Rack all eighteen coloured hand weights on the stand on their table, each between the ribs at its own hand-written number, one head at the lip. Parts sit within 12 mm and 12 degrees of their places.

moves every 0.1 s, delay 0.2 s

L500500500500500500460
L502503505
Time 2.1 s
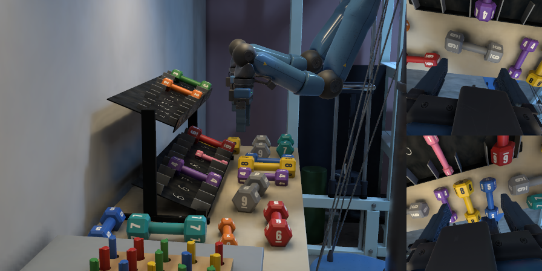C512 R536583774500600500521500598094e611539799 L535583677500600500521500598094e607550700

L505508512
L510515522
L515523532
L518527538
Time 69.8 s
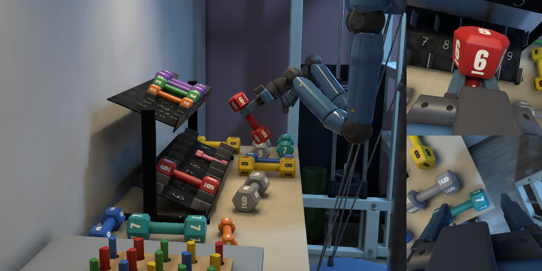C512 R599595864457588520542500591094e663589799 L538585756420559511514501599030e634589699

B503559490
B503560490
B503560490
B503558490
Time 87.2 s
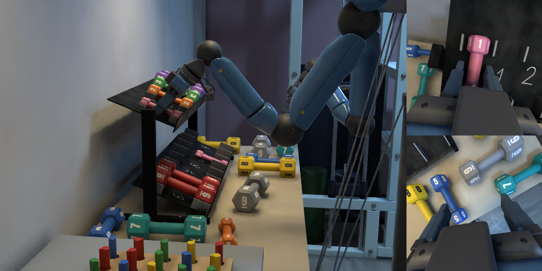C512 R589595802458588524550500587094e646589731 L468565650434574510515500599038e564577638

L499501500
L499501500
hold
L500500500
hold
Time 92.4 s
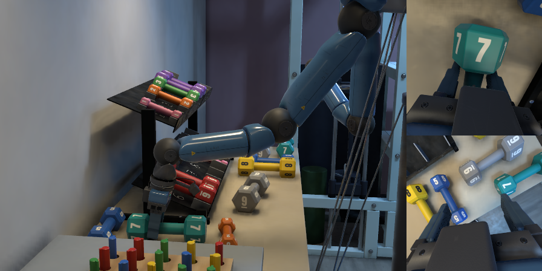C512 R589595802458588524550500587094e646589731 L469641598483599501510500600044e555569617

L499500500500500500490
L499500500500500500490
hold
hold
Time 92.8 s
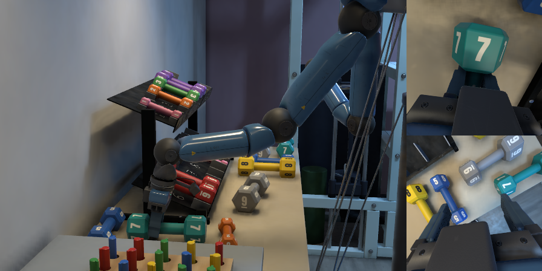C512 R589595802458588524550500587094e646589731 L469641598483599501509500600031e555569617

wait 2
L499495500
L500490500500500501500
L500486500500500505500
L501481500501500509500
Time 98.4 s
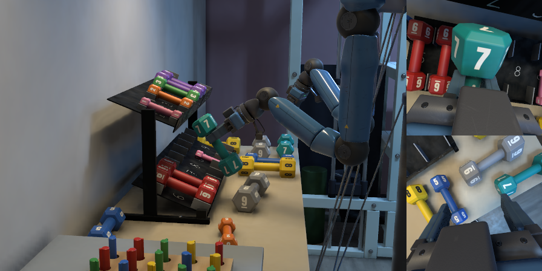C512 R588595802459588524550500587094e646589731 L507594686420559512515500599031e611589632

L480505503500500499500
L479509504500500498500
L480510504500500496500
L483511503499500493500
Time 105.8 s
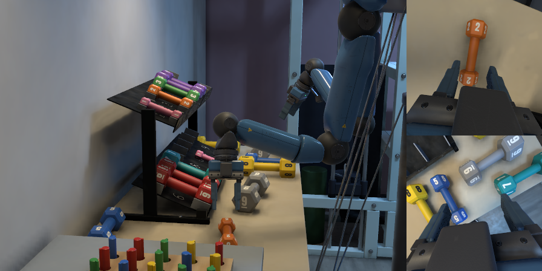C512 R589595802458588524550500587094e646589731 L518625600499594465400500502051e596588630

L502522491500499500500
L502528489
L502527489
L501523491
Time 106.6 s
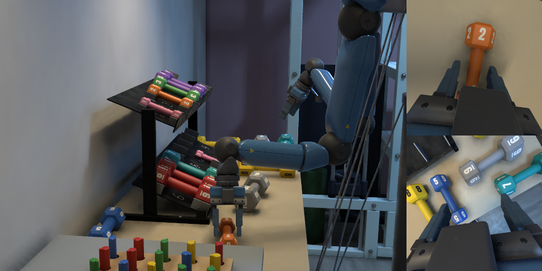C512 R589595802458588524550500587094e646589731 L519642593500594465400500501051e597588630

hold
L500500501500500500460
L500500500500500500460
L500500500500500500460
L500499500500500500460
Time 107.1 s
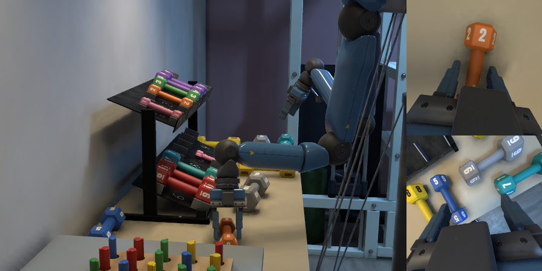C512 R589595802458588524550500587094e646589731 L519643593500594465400500501050e597588629

L500499500500500500471
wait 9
L500492499
L500484500
L499473501
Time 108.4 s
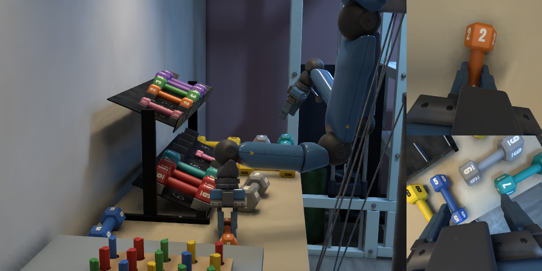C512 R589595802458588524550500587094e646589731 L519643593500594465400500501024e597588629

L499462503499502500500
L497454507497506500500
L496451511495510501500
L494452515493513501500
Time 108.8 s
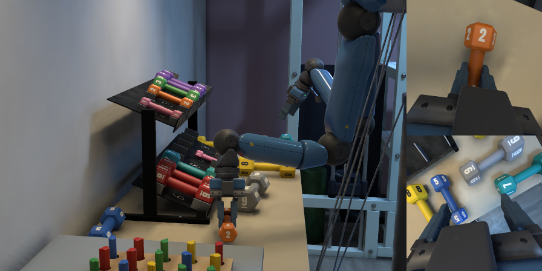C512 R588595802459588524550500587094e646589731 L519633593500594465400500502024e597588629

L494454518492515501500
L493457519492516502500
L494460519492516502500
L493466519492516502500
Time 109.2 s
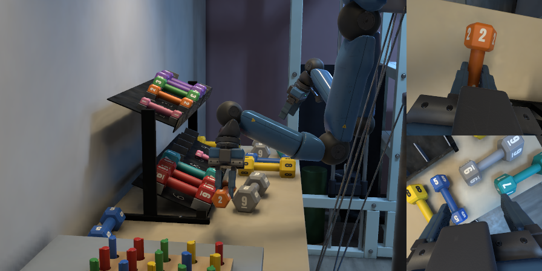C512 R588595802459588524550500587094e646589731 L516613599491590457402500521024e596588631

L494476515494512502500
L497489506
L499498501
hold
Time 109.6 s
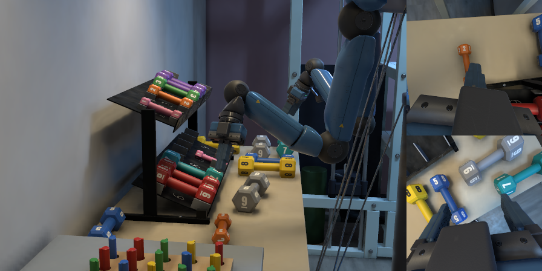C512 R589595802458588524550500587094e646589731 L513598607477584451409500542000e596588633

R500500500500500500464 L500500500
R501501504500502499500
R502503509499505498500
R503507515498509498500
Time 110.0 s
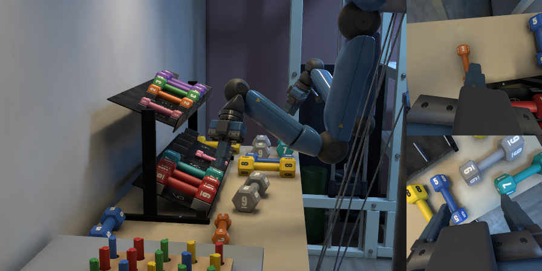C512 R589595802458588524550500587094e646589731 L513597607477584451410500543000e596588633

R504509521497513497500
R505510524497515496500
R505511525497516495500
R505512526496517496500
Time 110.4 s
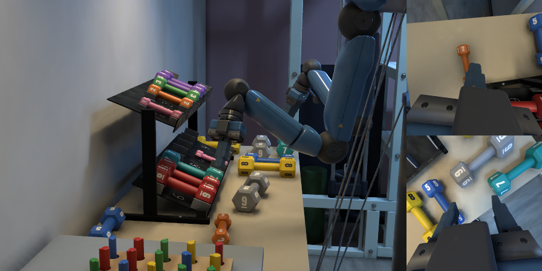C512 R590598808465590526561500579058e643589735 L513597607477584451410500543000e596588633

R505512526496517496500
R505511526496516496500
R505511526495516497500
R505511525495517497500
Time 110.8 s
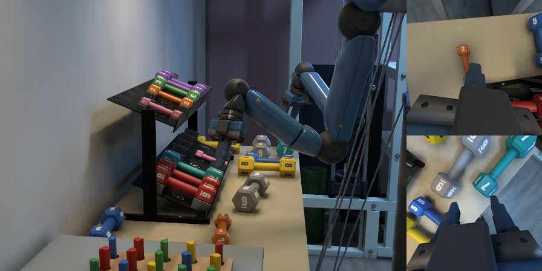C512 R592603820478593528579500562058e639589743 L513597607477584451410500543000e596588633

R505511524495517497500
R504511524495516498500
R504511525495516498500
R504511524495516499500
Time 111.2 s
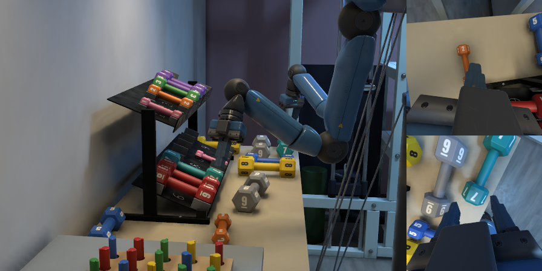C512 R594608831489596525592500539058e634587753 L513597607477584451410500543000e596588633

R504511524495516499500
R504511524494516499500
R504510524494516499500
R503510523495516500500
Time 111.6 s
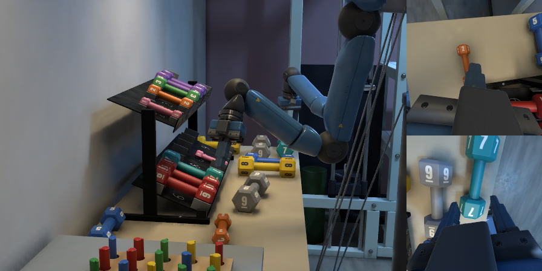C512 R596614842497598518599500515058e630583764 L513597607477584451410500543000e596588633

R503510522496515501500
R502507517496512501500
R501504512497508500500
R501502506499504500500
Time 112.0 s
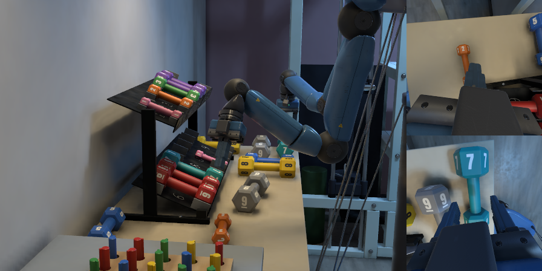C512 R597619853501600510600500491058e627578775 L513597607477584451410500543000e596588633

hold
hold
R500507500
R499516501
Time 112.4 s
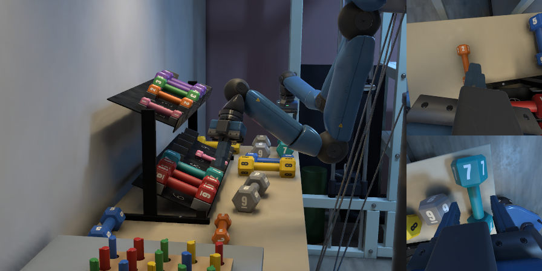C512 R598620856501600507599500483058e626576779 L513597607477584451410500543000e596588633

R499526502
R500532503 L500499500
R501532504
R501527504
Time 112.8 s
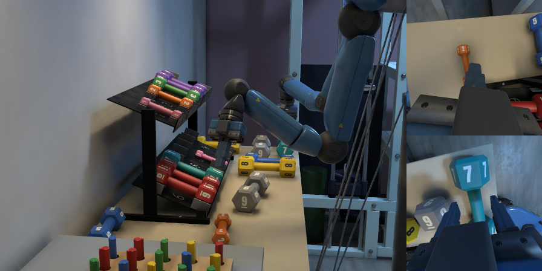C512 R597627856501600507599500483058e626576779 L513597607477584451410500543000e596588633

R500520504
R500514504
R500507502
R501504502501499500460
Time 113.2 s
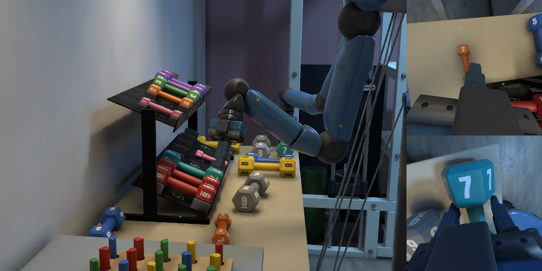C512 R598639858501600507599500483058e626575780 L513597607477584451410500543000e596588633

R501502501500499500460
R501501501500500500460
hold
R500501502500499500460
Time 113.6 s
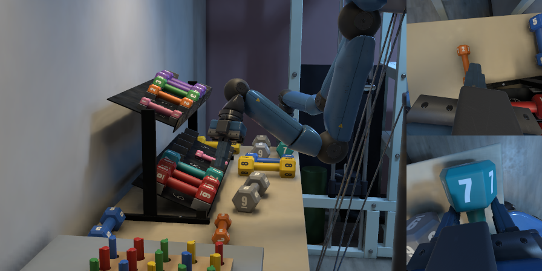C512 R598641858501600507599500484058e626575780 L513597607477584451410500543000e596588633

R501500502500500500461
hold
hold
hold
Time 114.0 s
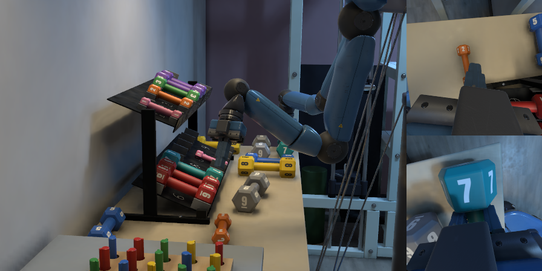C512 R598641858501600506599500484031e626575780 L513597607477584451410500543000e596588633

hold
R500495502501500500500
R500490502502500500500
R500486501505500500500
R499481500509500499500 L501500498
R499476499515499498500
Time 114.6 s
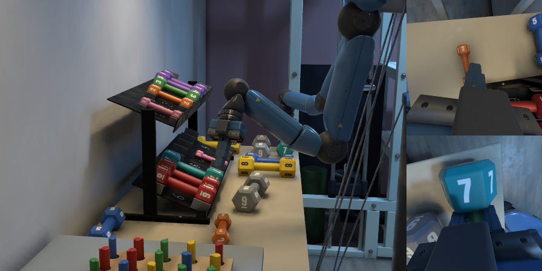C512 R598641858501600507599500484031e626576780 L513597608477584450410500543000e596588633

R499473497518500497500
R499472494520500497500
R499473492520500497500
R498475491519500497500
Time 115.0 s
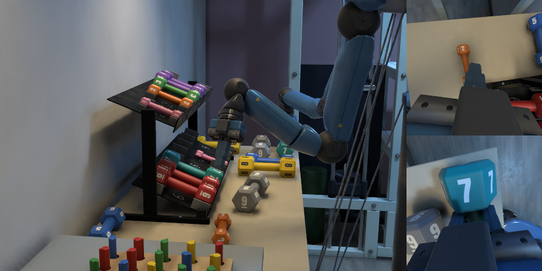C512 R598636857504597523599500484031e628580771 L513597608477584450410500543000e596588633

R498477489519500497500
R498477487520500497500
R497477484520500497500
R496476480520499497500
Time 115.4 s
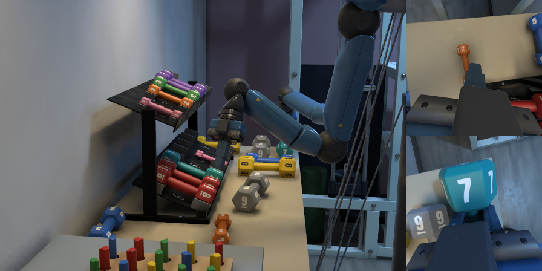C512 R597627853508587548599500484031e632586756 L513597608477584450410500543000e596588633

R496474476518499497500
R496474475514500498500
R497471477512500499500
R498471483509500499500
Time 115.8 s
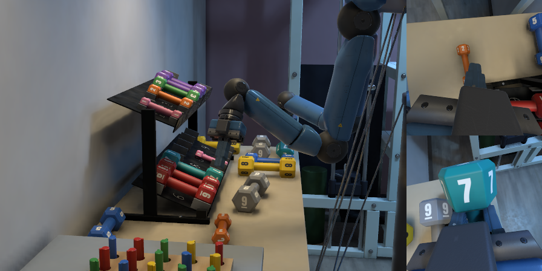C512 R595619846512569571599499484031e638589742 L513597608477584450410500543000e596588633

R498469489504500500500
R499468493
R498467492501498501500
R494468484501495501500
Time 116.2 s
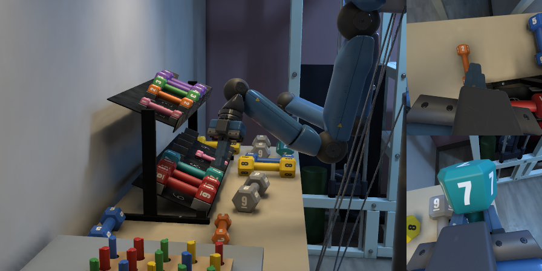C512 R594612839513559579599499484031e643589736 L513597608477584450410500543000e596588633

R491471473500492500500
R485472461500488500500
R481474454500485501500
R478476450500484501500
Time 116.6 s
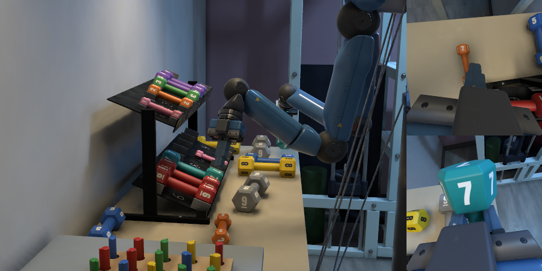C512 R592603833507560580600499492031e645589734 L513597608477584450410501543000e596588633

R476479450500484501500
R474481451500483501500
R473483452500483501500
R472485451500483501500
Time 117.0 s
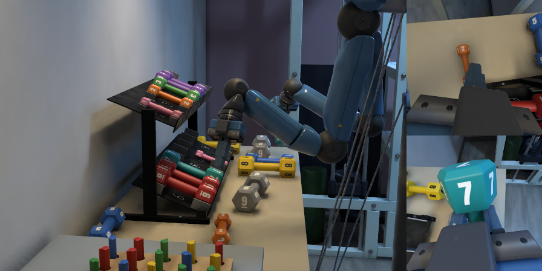C512 R582596812488560579599499516031e655589728 L513597608477584450410500543000e596588633

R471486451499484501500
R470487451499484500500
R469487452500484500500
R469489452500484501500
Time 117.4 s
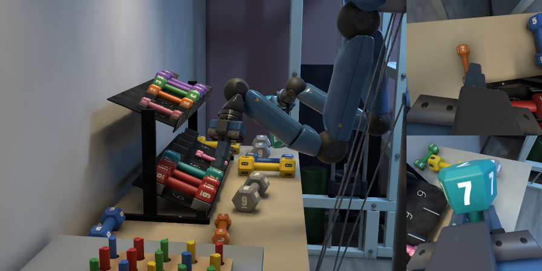C512 R569593792468560574592500540031e660588730 L513597608477584450410500543000e596588633

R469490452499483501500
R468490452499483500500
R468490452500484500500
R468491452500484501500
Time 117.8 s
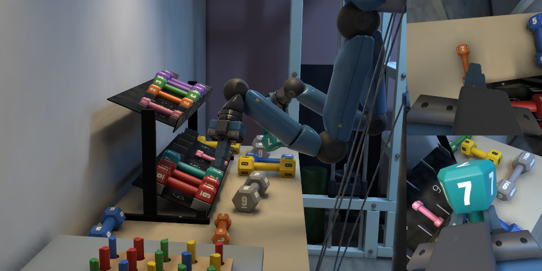C512 R555592772451560563579499561031e658588735 L513597608477584450410501543000e596588633

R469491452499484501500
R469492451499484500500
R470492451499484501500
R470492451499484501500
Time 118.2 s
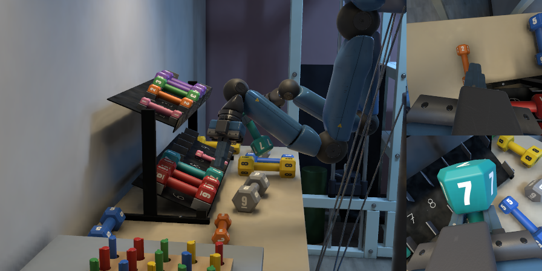C512 R540593752437560550562499579031e650589736 L513597608477584450410501543000e596588633

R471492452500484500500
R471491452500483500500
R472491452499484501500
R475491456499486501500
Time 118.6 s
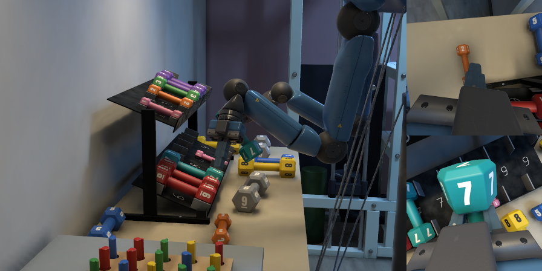C512 R526594731427559534541499591031e640589733 L513597607477584450410500543000e596588633

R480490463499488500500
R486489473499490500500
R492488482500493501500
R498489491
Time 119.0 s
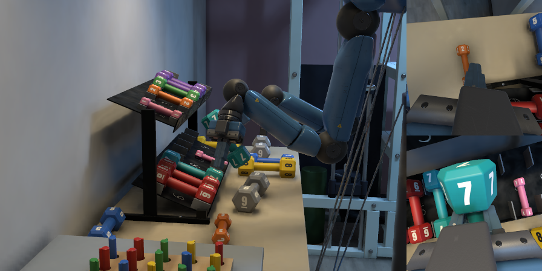C512 R514595713421559517521499598031e631588730 L513597607477584450410501543000e596588633

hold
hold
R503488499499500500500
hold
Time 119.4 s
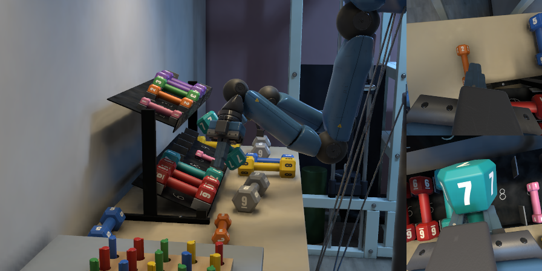C512 R511595709420559512515499599031e628588729 L513597607477584450410501543000e596588633

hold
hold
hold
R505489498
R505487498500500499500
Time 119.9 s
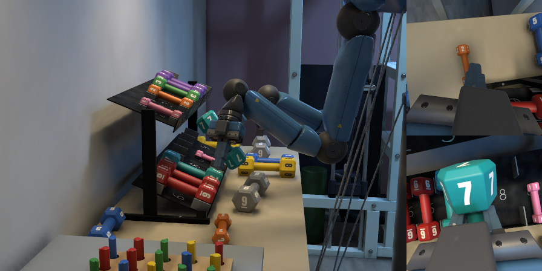C512 R510595709420559512515500599031e628588728 L513597607477584451410501543000e596588633

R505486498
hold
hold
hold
